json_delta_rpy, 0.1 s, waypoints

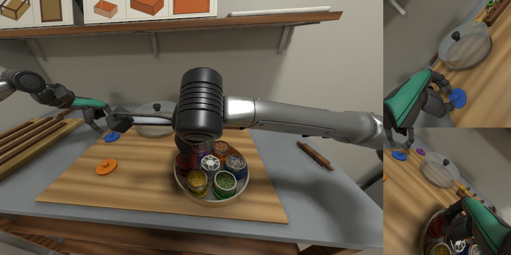R 482 58 73, 1 5 -100, 98 18 2, 7, tips 14 36 124, 24 57 126, 5 58 125, -10 43 56, -22 42 51. L 607 380 64, 0 0 -100, -94 33 0, 26, tips 15 -26 125, 24 -67 125, 6 -67 125, -10 -40 66, -22 -39 60. Base. Camera 249 10 328, 81 10 -58, 10 -99 -4

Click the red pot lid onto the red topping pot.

{"right": {"position": {"x": 0.4, "y": 0.0, "z": 3.8}, "rotation": {"roll": -0.7, "pitch": 0.0, "yaw": 0.0}, "grip": 0.00, "thumb": {"thumb_x": 2.6, "thumb_y": 14.5, "thumb_z": -4.5}, "index": {"index_x": -1.7, "index_y": -8.4, "index_z": -3.3}, "middle": {"middle_x": 0.0, "middle_y": -5.5, "middle_z": -2.2}, "ring": {"ring_x": 0.2, "ring_y": -0.5, "ring_z": 0.0}, "little": {"little_x": 0.4, "little_y": 0.0, "little_z": 0.0}}, "left": {"position": {"x": 0.5, "y": 0.1, "z": 0.9}, "thumb": {"thumb_x": -0.1, "thumb_y": 0.0, "thumb_z": -0.7}, "index": {"index_x": 0.1, "index_y": -0.2, "index_z": 0.0}, "middle": {"middle_x": 0.0, "middle_y": -0.2, "middle_z": 0.1}, "ring": {"ring_x": 0.2, "ring_y": 0.9, "ring_z": -0.3}, "little": {"little_x": 0.2, "little_y": 0.0, "little_z": 0.1}}, "base": {"forward": -0.1, "left": 0.3, "turn_left": 0.0}}
